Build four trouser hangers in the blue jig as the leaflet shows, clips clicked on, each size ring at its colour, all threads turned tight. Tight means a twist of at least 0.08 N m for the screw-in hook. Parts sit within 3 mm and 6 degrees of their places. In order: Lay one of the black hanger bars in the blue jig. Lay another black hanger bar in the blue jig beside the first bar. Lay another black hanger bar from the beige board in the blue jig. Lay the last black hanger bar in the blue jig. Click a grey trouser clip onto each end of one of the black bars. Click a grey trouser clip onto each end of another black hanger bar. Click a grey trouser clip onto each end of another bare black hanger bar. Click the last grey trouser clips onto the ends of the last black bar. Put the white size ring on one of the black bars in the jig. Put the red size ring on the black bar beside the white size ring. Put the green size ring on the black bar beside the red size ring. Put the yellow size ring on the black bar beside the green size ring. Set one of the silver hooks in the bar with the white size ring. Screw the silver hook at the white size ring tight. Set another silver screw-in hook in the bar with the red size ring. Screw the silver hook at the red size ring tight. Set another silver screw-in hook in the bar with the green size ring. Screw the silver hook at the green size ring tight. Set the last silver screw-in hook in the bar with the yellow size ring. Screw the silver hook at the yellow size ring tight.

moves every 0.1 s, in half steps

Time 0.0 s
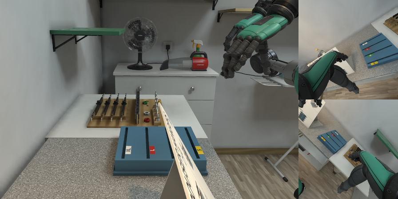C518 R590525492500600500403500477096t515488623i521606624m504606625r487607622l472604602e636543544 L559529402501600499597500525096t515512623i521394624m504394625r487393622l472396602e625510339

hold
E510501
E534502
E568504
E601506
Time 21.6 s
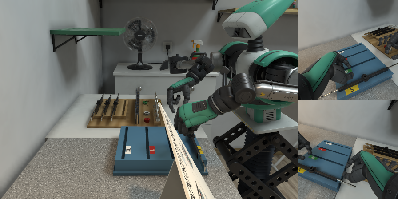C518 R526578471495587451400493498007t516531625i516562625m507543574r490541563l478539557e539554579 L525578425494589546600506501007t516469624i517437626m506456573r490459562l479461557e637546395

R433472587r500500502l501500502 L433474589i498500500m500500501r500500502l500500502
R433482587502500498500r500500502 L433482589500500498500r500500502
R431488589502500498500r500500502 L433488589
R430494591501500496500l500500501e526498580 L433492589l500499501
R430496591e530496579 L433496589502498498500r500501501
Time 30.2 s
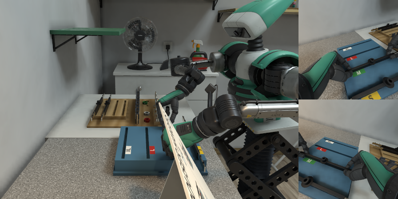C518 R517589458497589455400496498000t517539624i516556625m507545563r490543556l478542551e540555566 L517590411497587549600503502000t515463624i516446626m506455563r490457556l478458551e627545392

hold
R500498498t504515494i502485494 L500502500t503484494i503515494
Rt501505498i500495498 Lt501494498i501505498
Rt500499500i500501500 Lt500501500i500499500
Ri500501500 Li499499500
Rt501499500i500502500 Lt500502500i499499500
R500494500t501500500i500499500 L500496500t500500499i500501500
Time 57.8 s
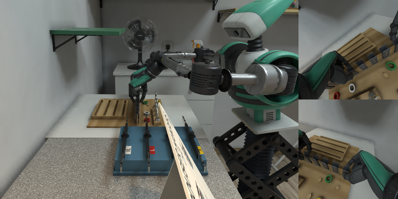C518 R487590573503588452400501496008t515530624i515563626m506543574r490540566l479539559e583550643 L487590528500600504600500503008t515469625i515436626m506457574r490459566l478461560e545543446

R502518500t500505500i501493500 L502518500t500495500i500505500
Rt500504500i501493500 Lt500495500i501505500
Rt500504500i501493500 Lt500495500i501505500
Rt500501500i500496499 Lt500499500i500503500
Rt500505498i501493497m500500499r500500499l500500499 Lt500496498i500505498m500500499l501500499
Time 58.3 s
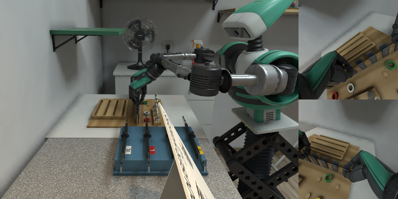C518 R487591573502588452400501496003t515533625i516558627m506543574r490540566l479539559e583551643 L487592528500600504600500503002t515466625i516440626m506457574r490459566l478461560e545544446

Rt501510496i502489495m500500497r500500497l500500498 Lt501491497i501509497m500500497r500500497l501500497
Rt501512496i502487495l501500497 Lt501488496i502511496
Rm500500497r500500497 L500498500m500500497r500500497l501500497
R500494500m500500497r500500497l501501497 L500494500t501488496i502511496m500500497r500500497l501499497
R500474500m500500497r500500497 L500474500m500500497
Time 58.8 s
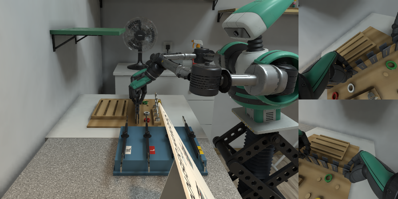C518 R487591573503588452400501496001t515534624i516557626m506543569r490540562l479539555e583551643 L487591528500600504600500503001t515465624i516442625m506456570r490460562l479460555e545544446

R500450500m500500497r500500497l500500498e500482500 L500450500m500500497r500500497l500500498e502474502
R502428500m500500497r500500497l500500498 L500428500m500500497r500499497l500500498e501466506
R503420496 L501420496e504462503
R501424482m500500497r500501497l500501498 L502424480m500500497r500499497l500499498e506468491
R495430458 L497432459e511474474
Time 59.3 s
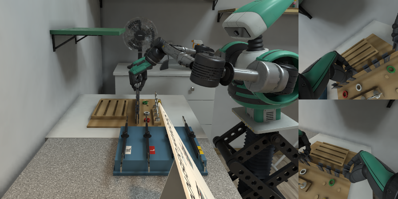C518 R487573571502588452400501496001t515534624i516557626m506544565r491540558l479540552e582546642 L487573526500600504600500503001t515464624i516442625m506456566r490459558l479460552e545537445

R495452428500500500500 L497454428m500500497r500499498e520486445
R493468405m500501498r499501499l500501499 L495472404e530492424
R495486406 L496486389m500499498r500499499l500499499
R496494420 L494496389
R495498436r500502499 L496498391
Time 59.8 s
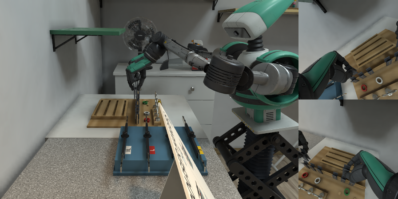C518 R486568550502588452400500496002t515534624i516557626m506545563r490541556l478541551e570544635 L486568501500600505600500503001t515464624i516442625m506455563r490458556l478459551e553536428

R496500444 L496500391
R497500440 L496498389e551508434
R497500428 L496500389e554504439
R496500412 L496500389
R494504397e446488441 L494504389
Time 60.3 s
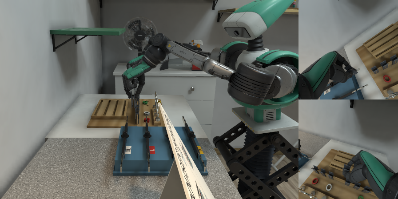C518 R485568532502588452400500496002t515534624i516557626m506545563r490543556l478541551e559543626 L485568472500600505600500502001t515464624i516442625m506455563r490458556l478459551e566539411

R494504391e444484431 L494504389
R492504389 L494504389
R494508391 L496506389
R495510393500502502500 L496508389
R495510404 L496508391
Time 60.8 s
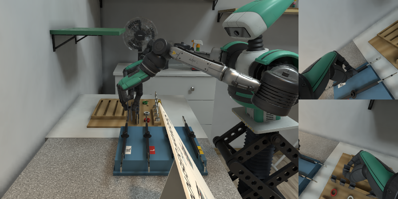C518 R483570504501588452400500497002t515534624i516557626m506545563r490543556l478541551e546542607 L483570444500600506600499502001t515464624i516442625m506455563r490458556l478459551e579542401

R495508414e472494430 L496508391
R494508422e478494433 L496510391
R496508424e482496434 L496510391
R496508424e484500432 L496508391
R496508424e488500431 L496510389
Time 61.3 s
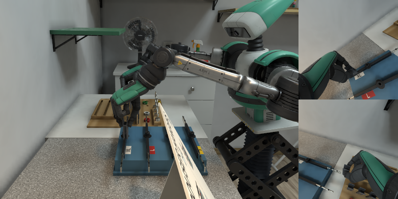C518 R482572483501588452400500497002t515534624i516557626m506545563r490543556l478541551e540541588 L482572416500600506600499502001t515464624i516442625m506455563r490458556l478459551e587544397

R495508426e491502429 L496510391
R496506432e496500434 L494506401
R498506453 L496506432
R498500475 L498500465t502489496r499499500
R499500494 L500502488
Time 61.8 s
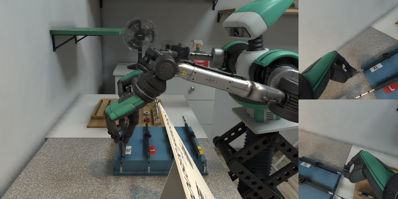C518 R481574471501588452400499497002t515534624i516557626m506545563r490543556l478541551e539541574 L481574398500600506600500502001t515464624i516442625m506455563r490457556l478459551e588545397

hold
R500498500
hold
hold
hold
hold
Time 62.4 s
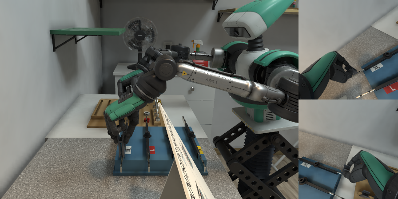C518 R481574471501588452400499497002t515534624i516557626m506545563r490543556l478541551e539541574 L481574397500600506600500502001t516465624i516442625m506455563r490457556l478458551e588545397

R500510498 L504508499497496506500
R501522496 L509518498496494509500
R501532496502500500500 L508530499497496508500
R500532500 L504530501
R500522502 L500522500500500502500
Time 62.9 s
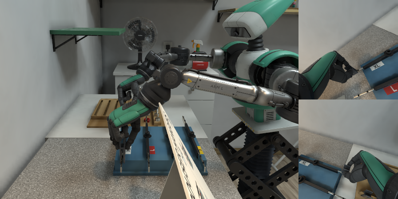C518 R481579470500588453400499497002t515534624i516557626m506545563r490543556l478541551e539544573 L482580397495600503600504505001t516465624i516442625m506455563r490457556l478458551e592546395

hold
hold
R502498500
R502500500t501515495i503485494 L502500500t502485495i502515494m500500501
R502512500t503527489i505473487m500500501r500500501l500500501 L502512502t504473489i505527488r500501501l501500501
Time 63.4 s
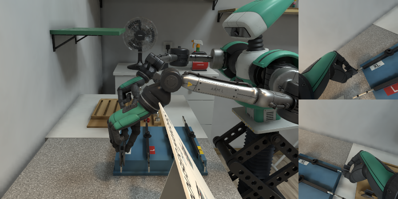C518 R481580470500588453400499497002t515534624i516557626m506545563r490543556l478541551e539544574 L482581397495600503600505505001t516465624i516442625m506455563r490457556l478458551e593546395

R500526498t505538480i508463477 L502526502t506462480i508537478
R502532498t505538479i507462476 L500532500
R502530498t506538479m500500499r500500499l500500499 L500530498t505462479i508537477r500499499
R502526500i508462476e500506502 L502526500m500500499l500500499
R502522500 L502522500
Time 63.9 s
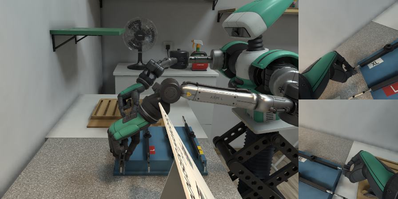C518 R481587470500588453400499497000t515536623i517557625m506545563r490543556l478541551e539547574 L482588397495600503600505505000t516463624i516442625m506455563r490457557l479459552e594548395

R502518500 L502520500
R502522498500500500500 L502522500
R500530498 L500530500
R498534498 L498536500
R499534496 L498536498
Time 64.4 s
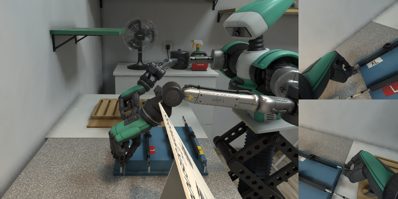C518 R481589470499587451400497498000t516537623i516558626m506545563r490543556l478541551e539548574 L482589397492600503600507505000t515462623i516441625m506455563r490457556l478459551e594548395

hold
hold
R497540495 L498542498
R497544495 L498546498
R497546495 L498548498
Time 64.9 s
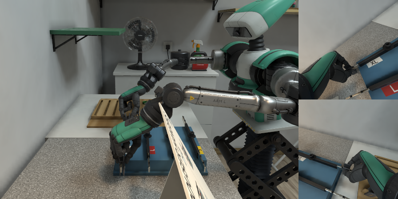C518 R482589471498587451400497497000t517538623i516558626m506545563r490543556l478541551e539549574 L483589397492600503600508505000t515460622i516440625m506455563r490457556l478459551e594549394

hold
hold
R495542493t503534482
Lt506468482i509542476
Rt502531484i508459477 L496542497t505470484i508541478
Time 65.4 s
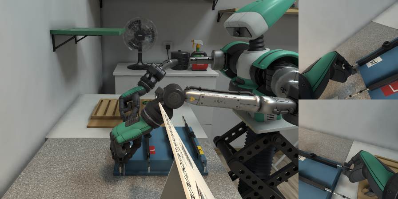C518 R482589471498587451400496497000t518540622i516560626m506545563r490543556l478541551e539549574 L483590397491600503599509506000t514457621i515437626m506455563r490457556l478459551e595549394

R497528495503500496500t501516494i503478492 L496528497501502494500t503485494i504522493
R500506498500500500500t500499500i500499500 L500506500500500498500t501500500i500501500
R502498498i500501500 L500498502500500500500t500501500i499499500
R502498498t500499500i500501500 L500496502t500501500i499499500
R502496500t500499499i500501499 Lt500501499i500499499
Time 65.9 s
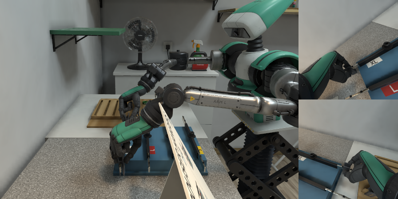C518 R482589470498587451400496497001t518537622i516563627m506545563r490543556l478541551e539549576 L482589397491600503599509505000t514460622i515435626m506455563r490457556l478459551e596549394

Ri500500499 Lt500499499i500500499
R500490500t500493500i500505499m500500502r500499502l500499501e500488500 L502490500t500507500i500496499m500500502r500501501l500501501
R500480500t499490502i500506499m500499505r500499504l500499503 L500478500t501511502i500496500r500500503l501502503e500490500
R500466500t498492503i500504500m500499504l501498506 L500466500t501512503i500497500m500502507r500501504l501502505
R500458500t498496502i499500500m500499507r500499506 L500458500t501507502i500501500m500502508r500501503
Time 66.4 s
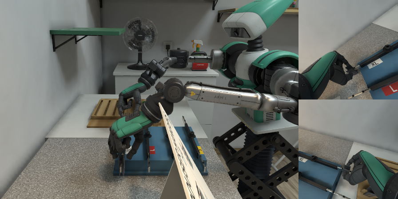C518 R482586470498587451400496497011t517530623i516568625m506544566r490542559l478540553e539546576 L483586397491600503599509505010t515468623i515431625m506455564r490457558l478460553e596547394

R503462517502500500500m500500506 L502462523t500503501i500502500m500501507r500503504
R505468540504500501500m500500506r499500503l500500502 L504470554502500498500m500500502r500502504l500500502
R507474564506500499500t499500500i500499500m500500502r500500502 L505476582507500497500m500500502
R508476577509500498500m500500502r500500502l500500502e509480563 L504476598507502497500m500500502r500500502l500500502
R509480585511500498500e512480567 L505480605507502497500r500500502
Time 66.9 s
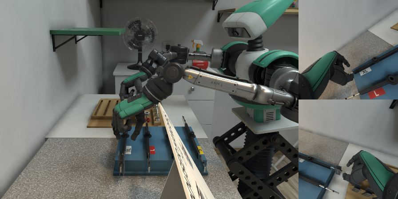C518 R483577482498589454400497498013t515527624i515567625m507543573r490541564l478539558e540542585 L483577412493600507600507505013t515473624i515432625m507457573r490460564l478461557e594546394

R510484589511500498500e516484570 L507486607509502498500m500499501l500500502
R510490591511500498500r500499501l501500501e519492573 L507492605509502498500m500499501
R508492589508500499500e523492571 L505494605507502497500l501500501
R506498568506498499500 L505498605507500497500
R503500537504498499500 L507500607509500498500e467490514
